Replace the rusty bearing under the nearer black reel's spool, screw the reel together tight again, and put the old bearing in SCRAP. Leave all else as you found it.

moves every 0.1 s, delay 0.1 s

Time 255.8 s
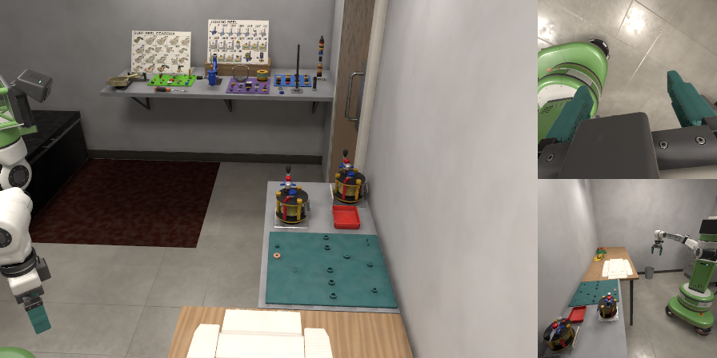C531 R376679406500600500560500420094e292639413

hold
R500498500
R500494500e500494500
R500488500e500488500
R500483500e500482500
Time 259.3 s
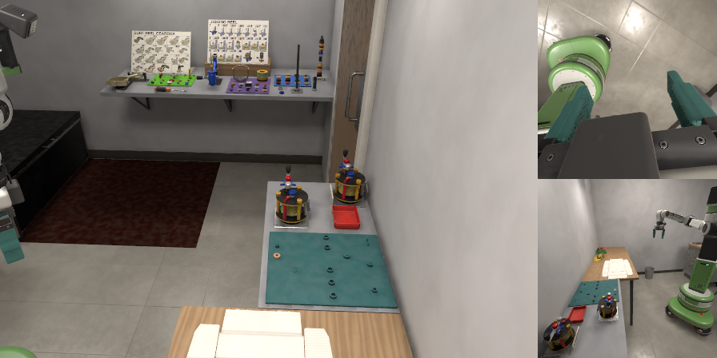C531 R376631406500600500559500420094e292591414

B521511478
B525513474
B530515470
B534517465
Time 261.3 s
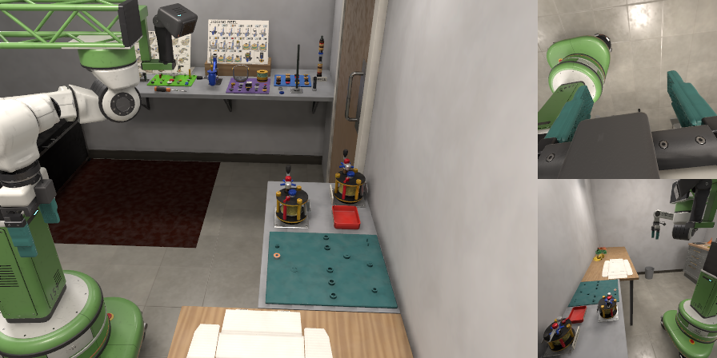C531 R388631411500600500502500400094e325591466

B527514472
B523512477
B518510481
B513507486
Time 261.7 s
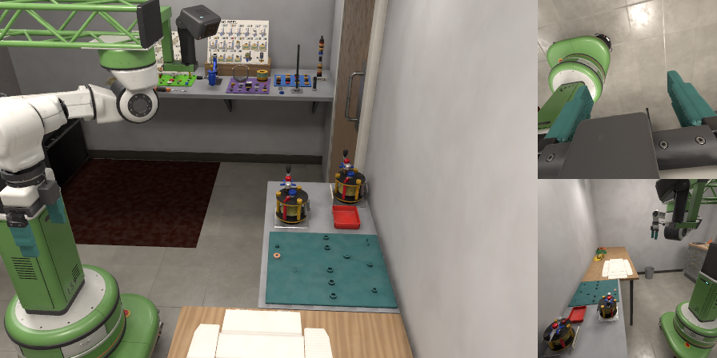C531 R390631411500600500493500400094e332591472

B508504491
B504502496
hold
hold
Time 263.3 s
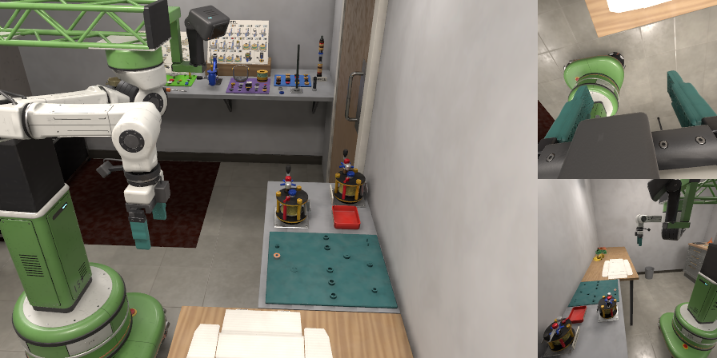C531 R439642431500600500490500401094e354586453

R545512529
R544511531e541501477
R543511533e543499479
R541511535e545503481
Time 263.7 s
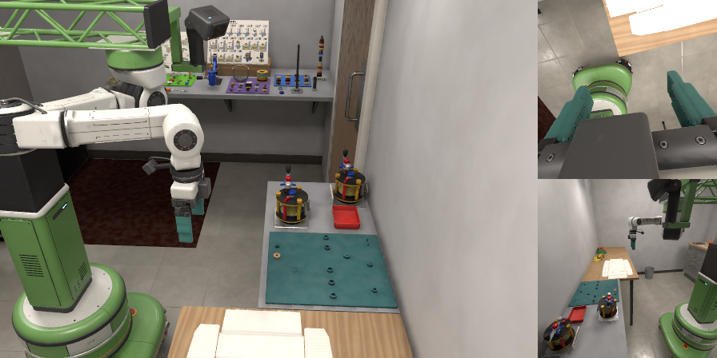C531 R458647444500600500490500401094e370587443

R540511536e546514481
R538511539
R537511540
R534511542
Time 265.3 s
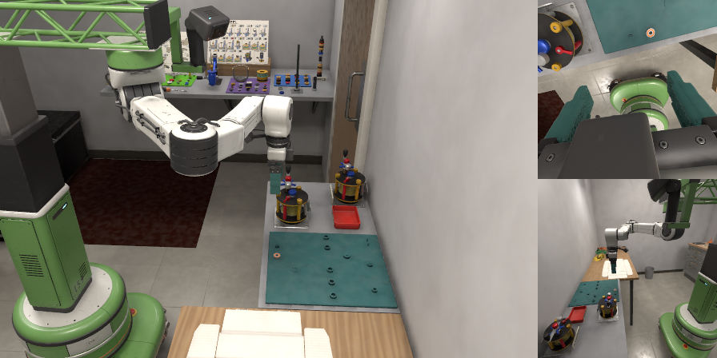C531 R506665520499600499491499400094e460599445

R513507553e545507536
R512506548e538504536
R510506542
R507505528
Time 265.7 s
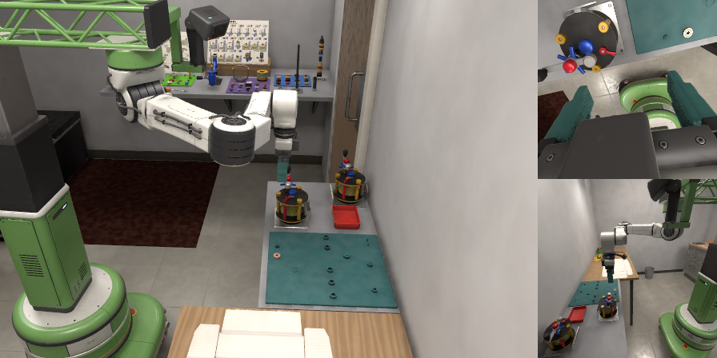C531 R512668542499600499491499400094e479601460

R504502515
R502500506
R501500504
hold
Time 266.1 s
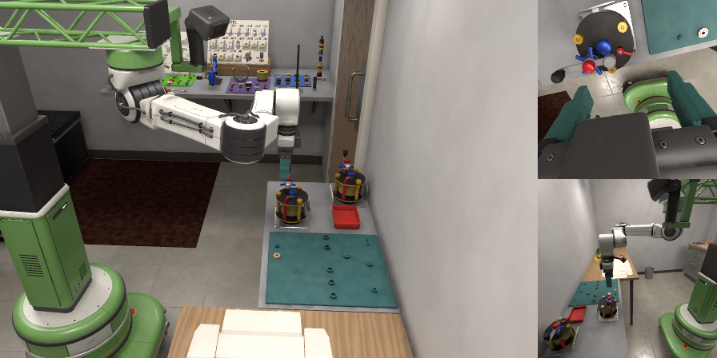C531 R513669548500600500491500400094e485603467

hold
hold
hold
R511514498500505500460
R522529496500511500460
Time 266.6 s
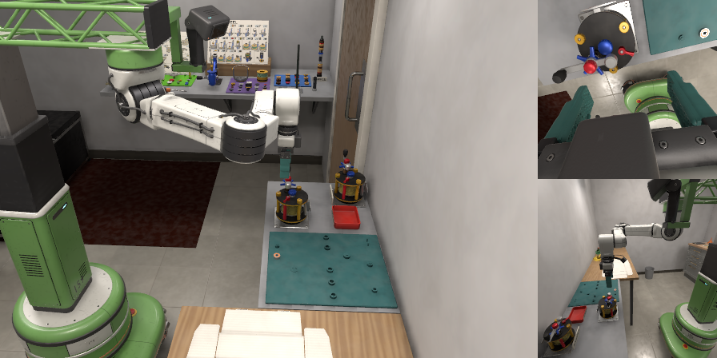C531 R514669548500600500490500401094e485603468

R526537495500513500460e503521506
R523538496500513499460e502522506
R517540496500514499460e501525507
R511541498500513500460e499525505
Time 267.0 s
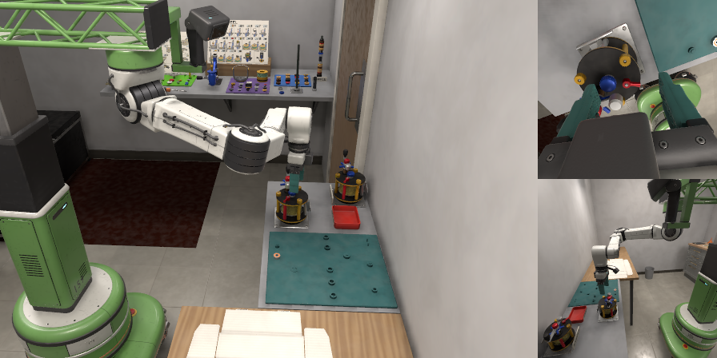C531 R524685546500600500471500404070e486612470

R506533499500508500460
R502522500500503499468
R500513500500500499500
R500508500
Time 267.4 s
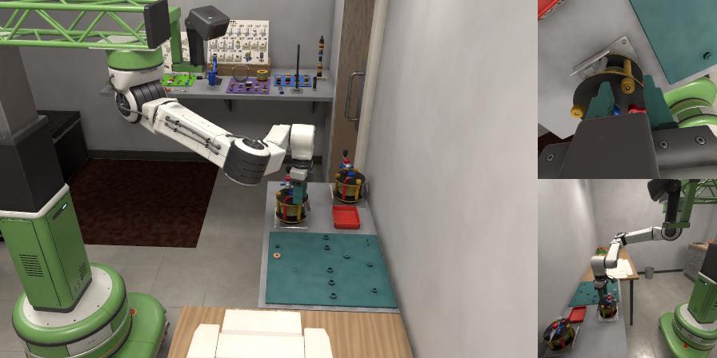C531 R526698546500600500462500408034e486620472

R500504500
hold
hold
R499500500500500500476
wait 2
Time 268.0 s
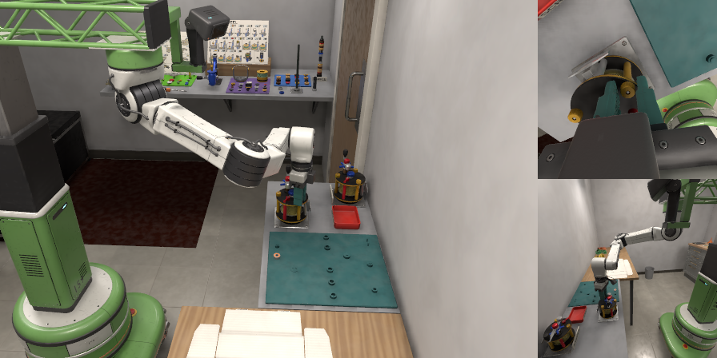C531 R526699546500600500462500407024e486622472

R500499500
hold
hold
hold
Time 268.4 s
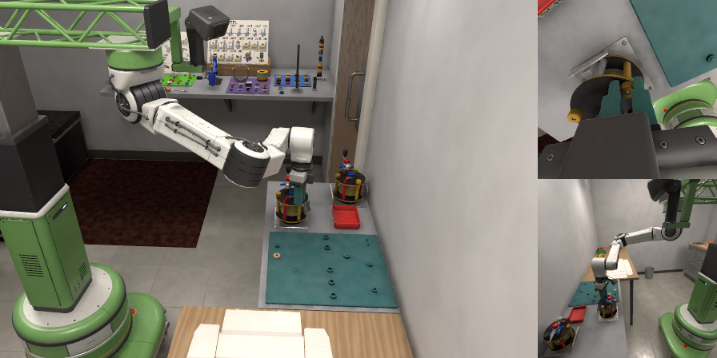C531 R526699546500600500462500407016e486622472

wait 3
R500498500
hold
hold
R501498500500477500500
R501498500500455500500e505484501
R501498500500445500500
R501498500500444500500e505482502
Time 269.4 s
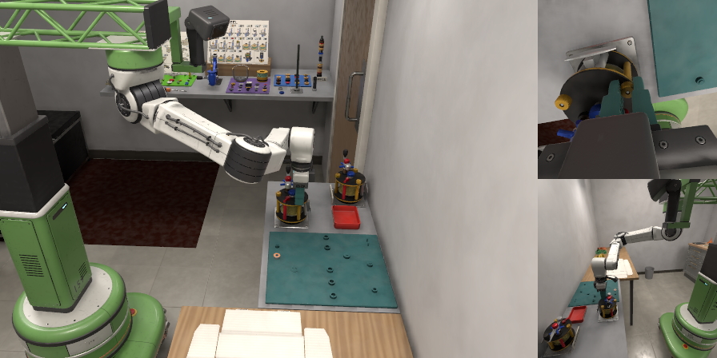C531 R526699546500600500502500400016e487619473

R501498500500443500500
R501498500500447500510e505483503
R500498500500466500508
hold
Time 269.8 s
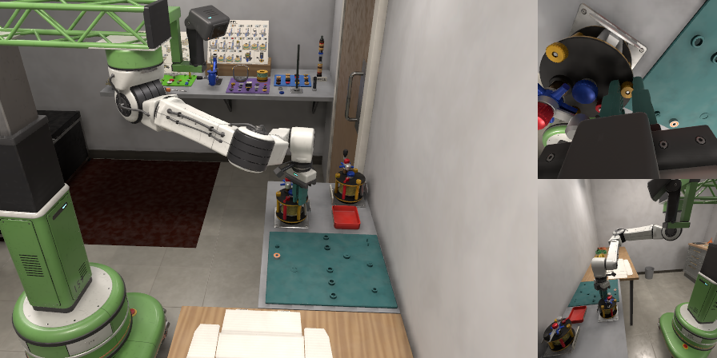C531 R526699546500600500571500429016e489613474

hold
R498499498500500500500
R489499488
R484498477
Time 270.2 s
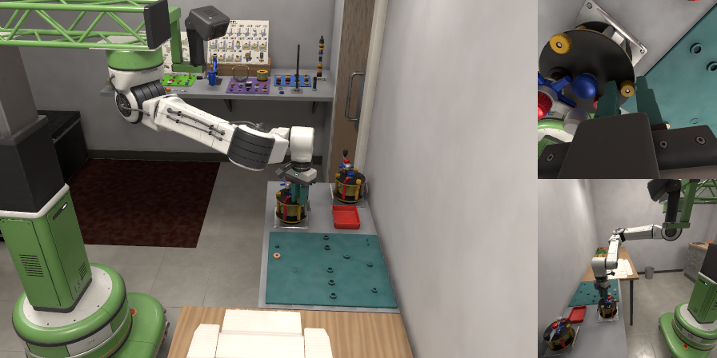C531 R526699545500600500574500433024e489612474

R498498472
R516499475
R516499490
R508499508e508498510
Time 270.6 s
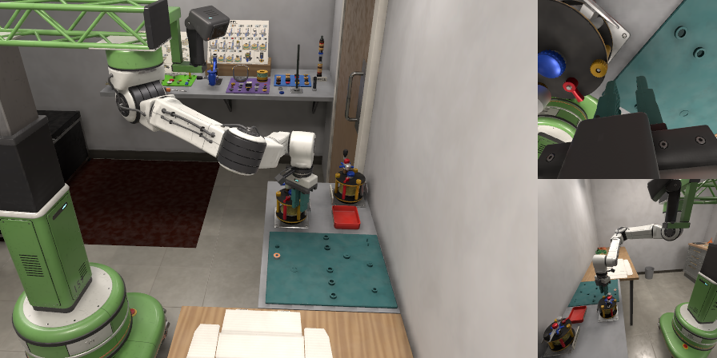C531 R527698535500600500574500433024e484610466

R515500526e517500523
R526500532e523504534
R519500515e512503518
R503500488e495499492
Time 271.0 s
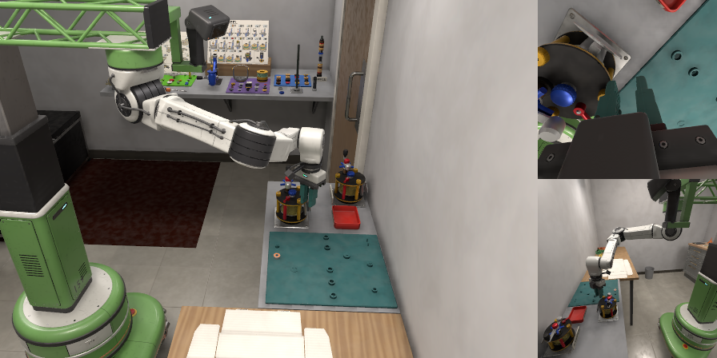C531 R534698544500600500574500433023e489611474

R485500478e486498479
R476500490e488500483
R495499513e504501506
R519500527e518503527
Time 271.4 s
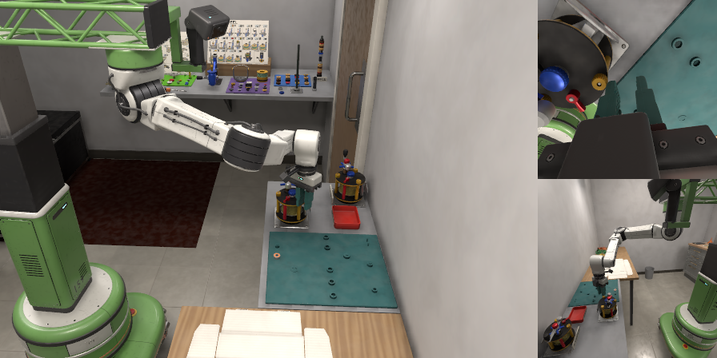C531 R529698538500600500574499433023e486610470

R519500515
R503500488
R485500478
R477500490
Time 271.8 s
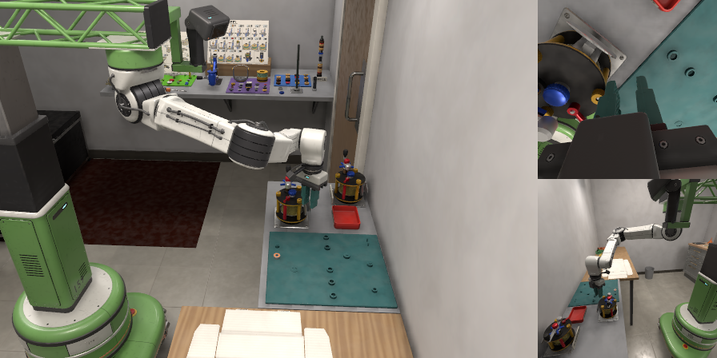C531 R533698539500600500574500433024e489610473

R496499514
R520499527e519501528
R519500515
R502500489
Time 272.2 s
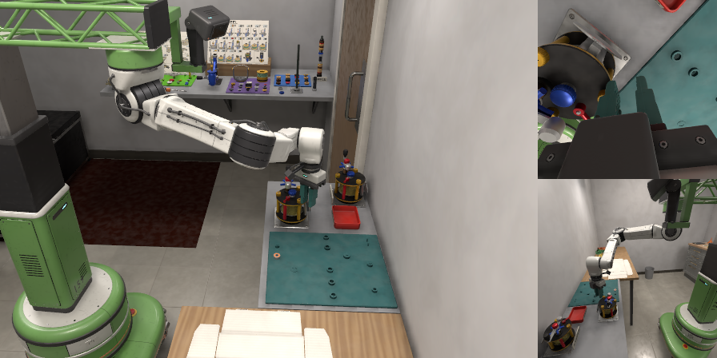C531 R534698544500600499574499433023e489611474

R485499478
R477499490
R496500513
R520500527e518502527
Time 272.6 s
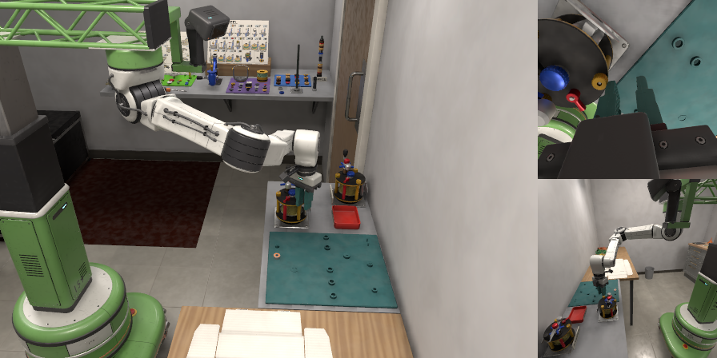C531 R529698538500600500574499433023e486611469

R519500515e513499519
R503500489
R485500478
R477500490
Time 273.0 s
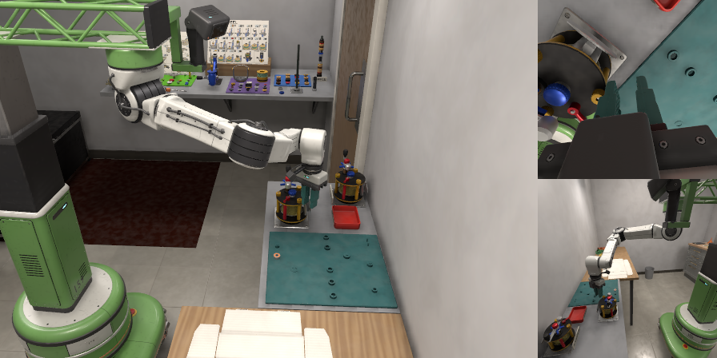C531 R533698539500600500574500433024e489610474

R496500514
R520500527
R519500515e511500516
R503500488e496496493
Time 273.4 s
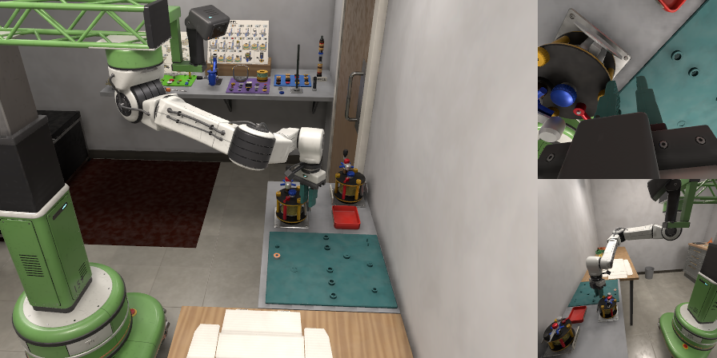C531 R534698543500600499574499433023e489611474

R485499479e487496480
R477499491e489498484
R496500513e504501506
R520500527e517504526
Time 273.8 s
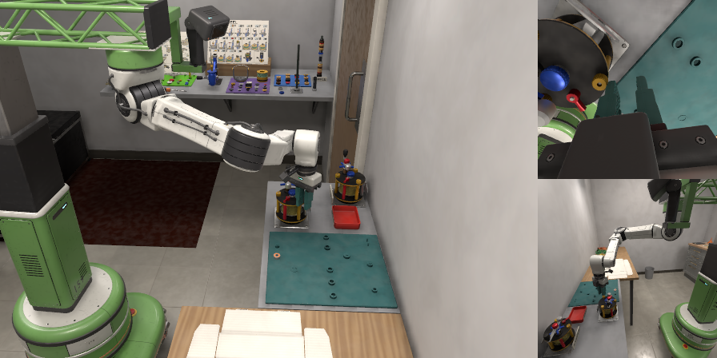C531 R529698538500600500574499433023e486610470

R519500515e511504517
R503500489e496500494
R485500478e486498479
R477500490e489498484
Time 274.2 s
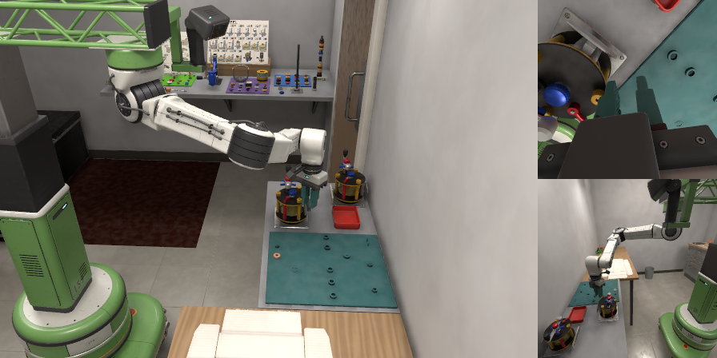C531 R533698539500600500574500433024e489611473

R496500513e505500507
R520499527
R519499516
R503500489
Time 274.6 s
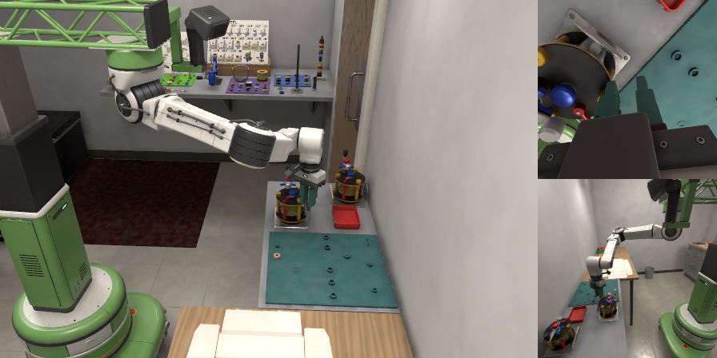C531 R534698543500600499574499433023e489611474

R485499478
R477500490
R496500513e505500507
R521500529e520502530
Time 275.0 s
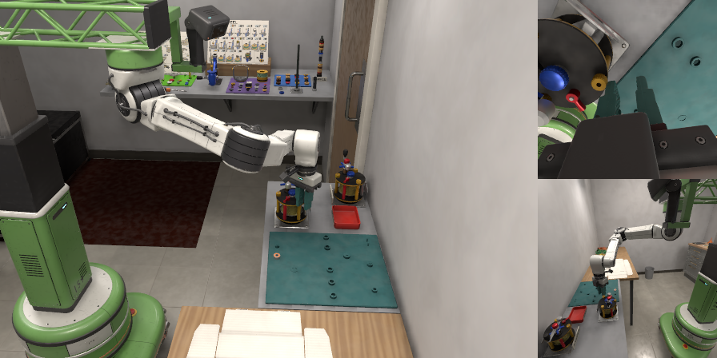C531 R529698538500600500574499433023e486611469

R526500529e519504530
R516500515e510502517
R498499513
R482499519
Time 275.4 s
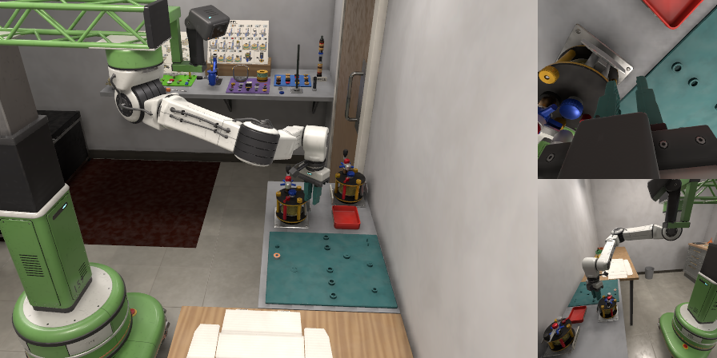C531 R537698547500600500574500433024e492611479

R474499506
R476499487
R485500484
R493500493
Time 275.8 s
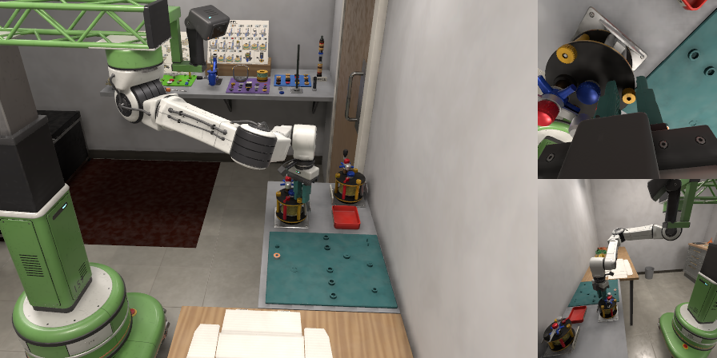C531 R527698547500600500574500433024e490612476

R498500499
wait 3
R500500500500500500476
hold
hold
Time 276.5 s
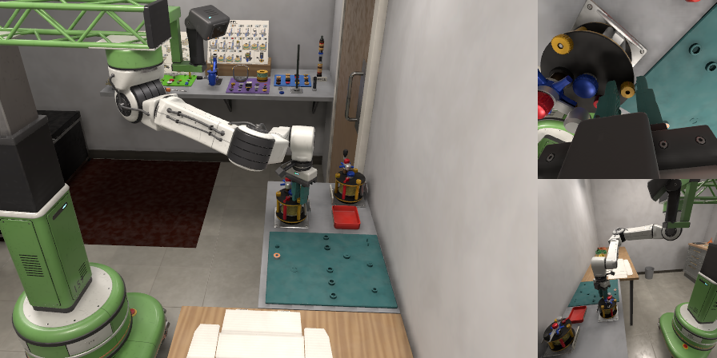C531 R526698546500600500574500433024e489612474

R500499500
hold
hold
R500498500
R500490500e500490498
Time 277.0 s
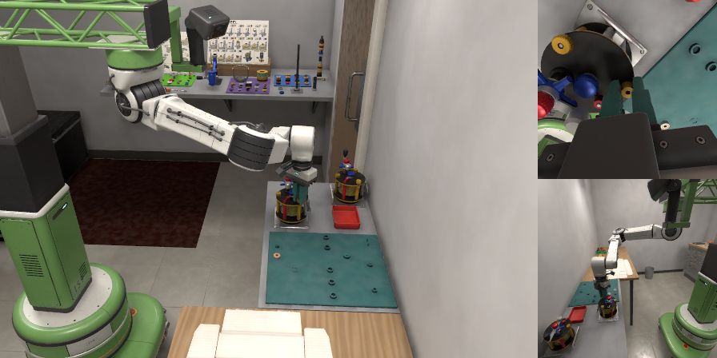C531 R526698546500600500574500433016e489612474

R498482497
R487484486
R475492473
R468497466
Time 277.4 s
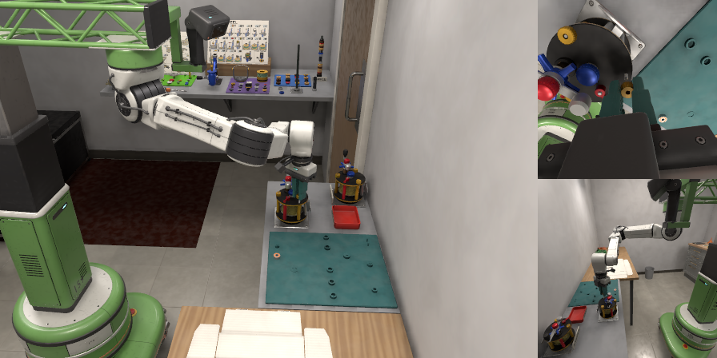C531 R524693544500600500574500433016e487608471

R467500466e471493467
R469507468e472496471
R473517471
R480529478
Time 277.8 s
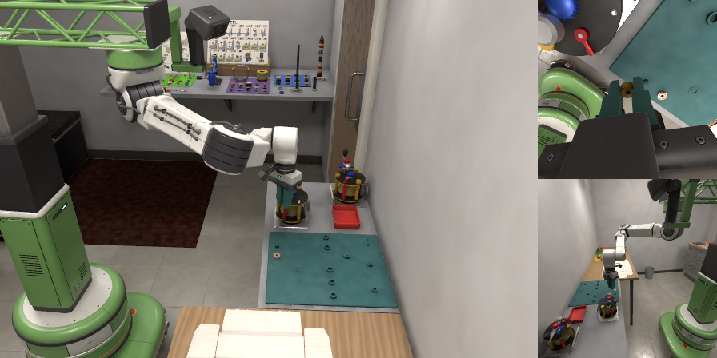C531 R511693530500600500574500433016e475606457

R488538487
R494544494
R498544498e499529506
R499536500
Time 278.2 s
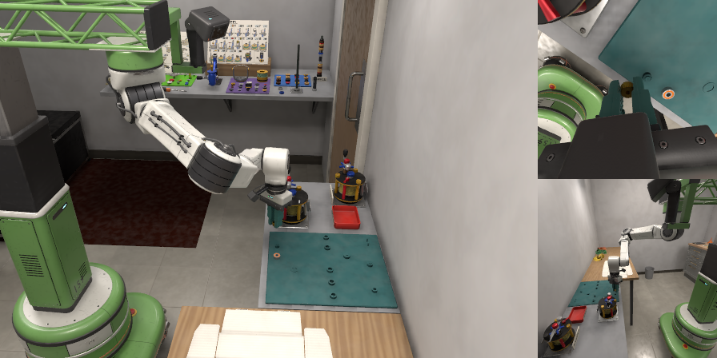C531 R505708523500600500574500433016e469616453

R500525500
R500514500
R500507500500500500510
R500503500500500500508
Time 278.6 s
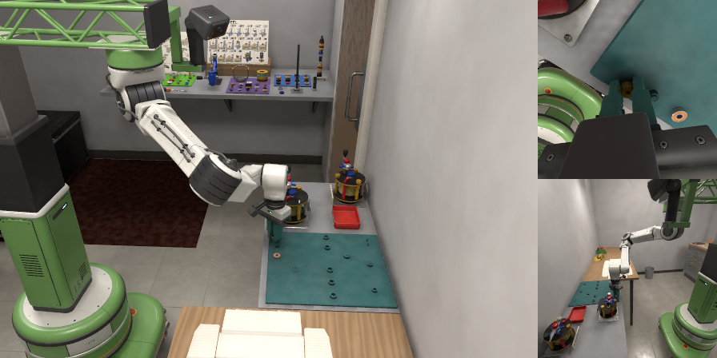C531 R505720523500600500574500433016e469623455

hold
hold
hold
hold
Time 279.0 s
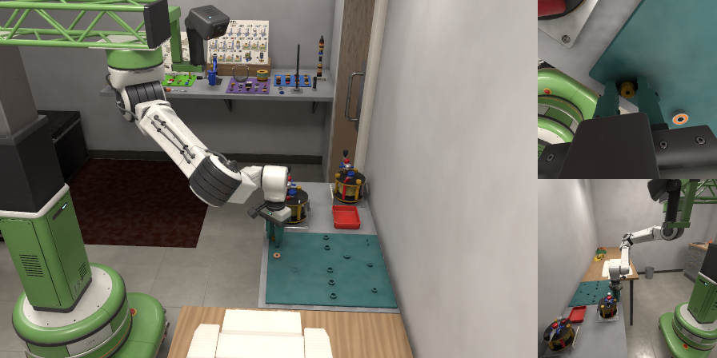C531 R505721523500600500574500433023e469624455

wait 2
R500488500
R500475500
R500465500500505500500
R500462501500510500500e499477493
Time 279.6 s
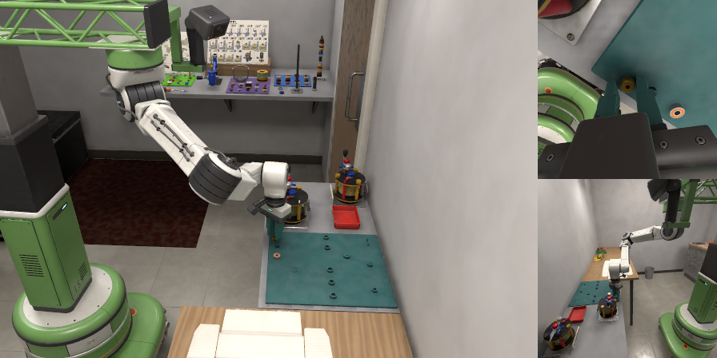C531 R505716523500600500574500433024e469621454

R499462502500515500500e499480495
R499465504500517500500e499483496
R498469509500519500500
R497473516500519501500
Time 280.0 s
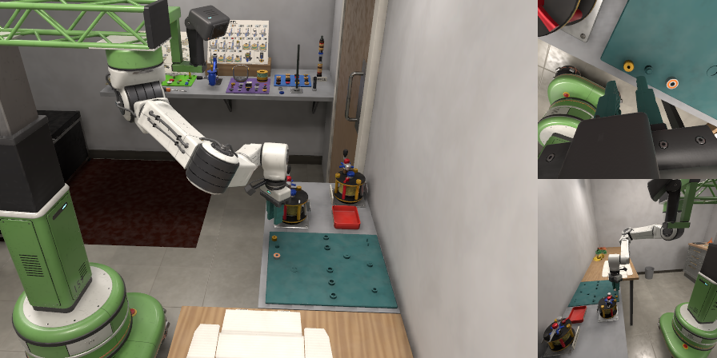C531 R505701524501600500560500420024e468613452

R495479523500519501500
R494486528500519500500
R494494532500519500500
R494498533500519500500
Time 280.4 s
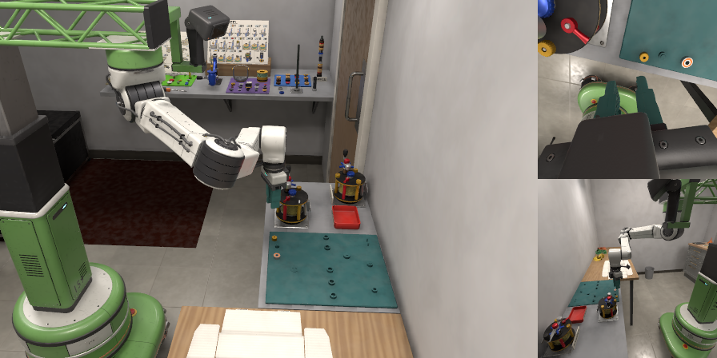C531 R503691533500600500535500406024e472613455

R495501534500519500500e520514523
R498502534500518500500e520514525
R508505536500512500500e523513531
R517509536500505500500e524511535
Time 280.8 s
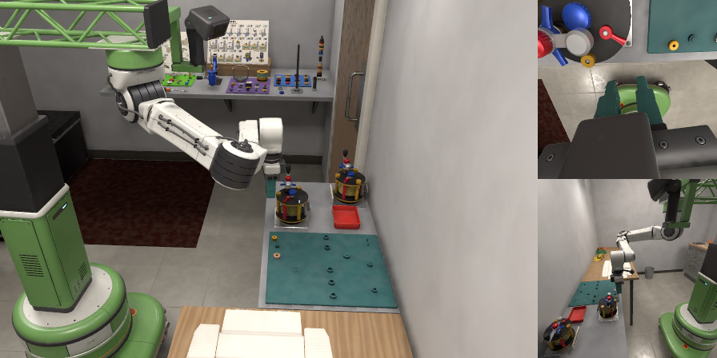C531 R501691547500600500508500400024e481619465

R513513524e515510524
R505515509e503510508
R501513501e498508500
R500509500e498505499
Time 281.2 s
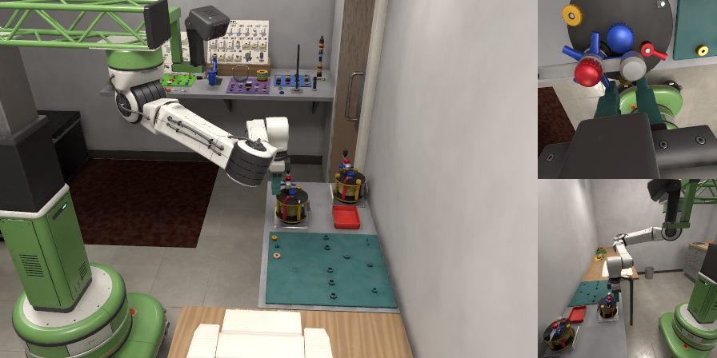C531 R506697557500600500503500400024e487623475

Re499503499
hold
R500500499500501500476
hold
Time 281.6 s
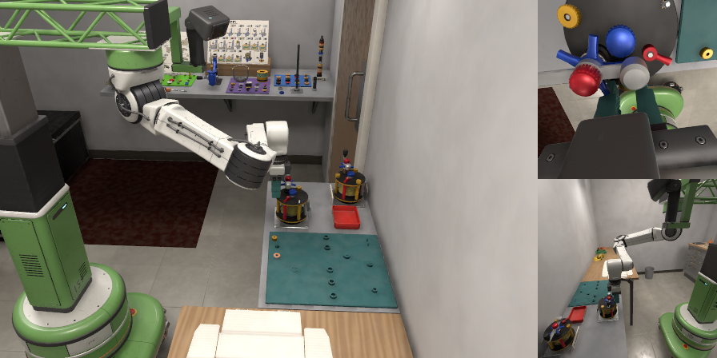C531 R506699557500600500504500400024e487625475

hold
hold
hold
hold
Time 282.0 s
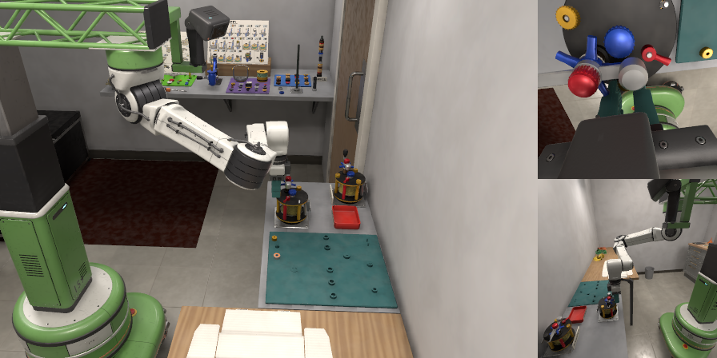C531 R506699557500600500503500400017e487625475

hold
hold
R500500499500492500500
R500500498500484500500
R500500498500480500500
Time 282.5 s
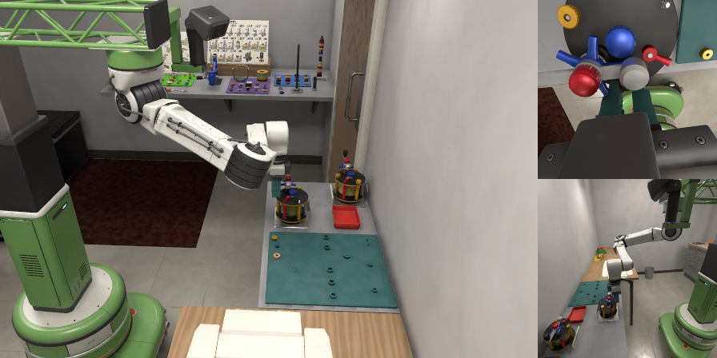C531 R506699557500600500507500400017e487625475

R500500498500480500500e503488500
R500499498500481500500
R500499498500481500500
R501499498500481500500
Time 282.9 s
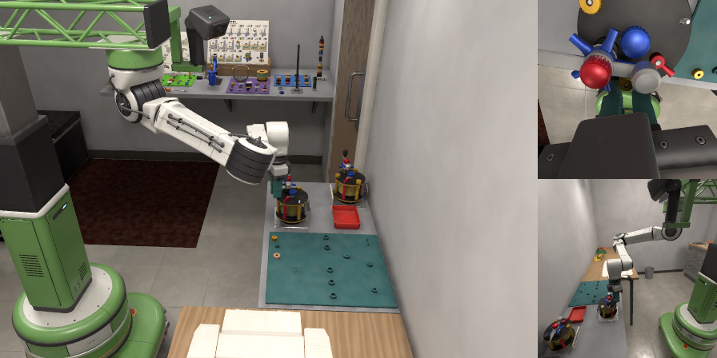C531 R506699556500600500534500406016e488621474

R501499498499480500500
R501499498500480500500
R501499498500482500500
R501499498500489500500
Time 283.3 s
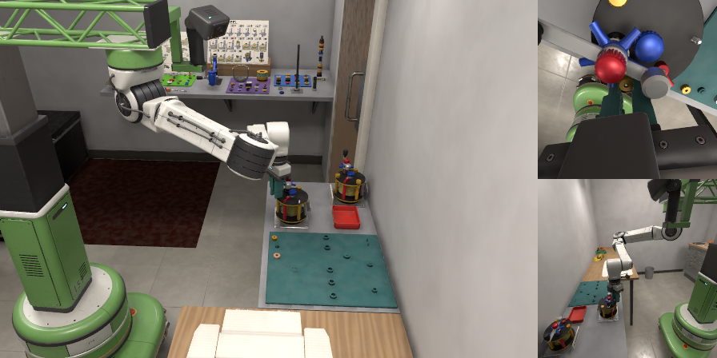C531 R507699556500600500559500419016e488618475

hold
R500499499500499500500
hold
hold
